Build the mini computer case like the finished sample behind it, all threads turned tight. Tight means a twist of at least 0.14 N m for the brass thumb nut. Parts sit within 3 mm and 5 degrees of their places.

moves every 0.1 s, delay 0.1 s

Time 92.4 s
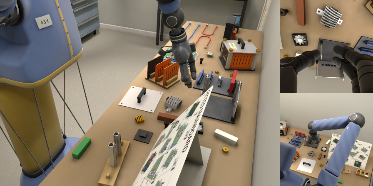C535 R549625454535594501520492598028t500475677i515525678m485524678e470487375

R459499464492488497500m500499500e466493469
R460499464492489500500i500499500e467498469
R459499463491489502500e466513460
R460499463491489504500e466515461
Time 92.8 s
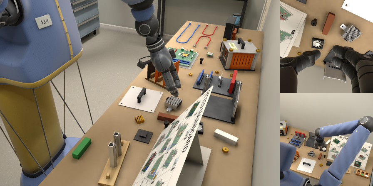C535 R532625438541591498503502600027t500475677i515524678m485523678e455484361

R460500463492488507500m500499500e464508467
R460499463493488509500t500501500e462512466
R461500464495489511500e461521463
R461501463497489514500e460522465
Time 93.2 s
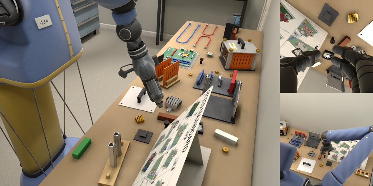C535 R515625421535593494484512598026t500475677i515523678m485523678e439489346

R461501462498488515500e460529466
R461502462499487515500i500499500e458527468
R462502463501487515500e460519476
R467501468502489513500
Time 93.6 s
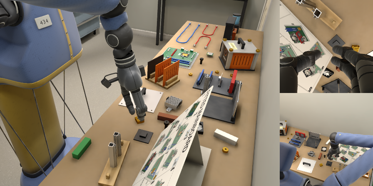C535 R498626405518598496464510593025t500476676i515523678m485522678e421499331

R472503473502491511500
R479505480501493508500
R485505486501495506500
R492504494
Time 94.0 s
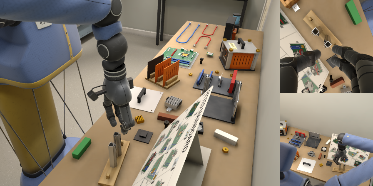C535 R486628393503600501450501587024t500476676i515522678m485522678e408504324

R497502499
hold
R500499501
hold
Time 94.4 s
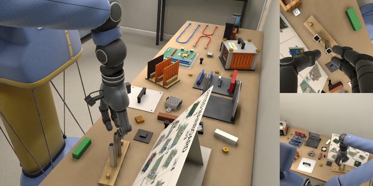C535 R484630391500600502449499586024t500476676i515522678m485522678e406506323

hold
R499507502498500501500e508500502
R498515503497500501500e514503503
R499519503e513507502
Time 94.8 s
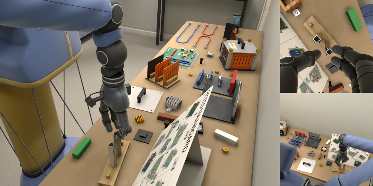C535 R483632391500600500449500586024t500476676i515522678m485522678e408505324

R499517502499500500500t500504500i500497500m500496500e507510498
R499510501t500505500i500496500m500495500
Rt500505500i500496500m500495500
Rt500505500i500496500m500495500
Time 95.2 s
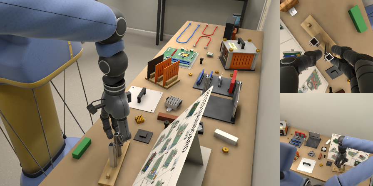C535 R483638391499600499449501586017t500480676i515520678m485519678e413507324

Rt500505500i500496500m500495500
Rt500505500i500496500m500495500
Rt500505500i500496500m500494500
Rt500499500i500496500m500499499
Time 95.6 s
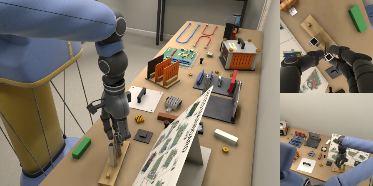C535 R483638391499600499449501586008t500485677i515515678m485514679e413508324

Rt500503499i500499500m500497499
Rt500508496i500496498m500494497
Rt500512495i500494497m500492497
Rt500509497i500495498
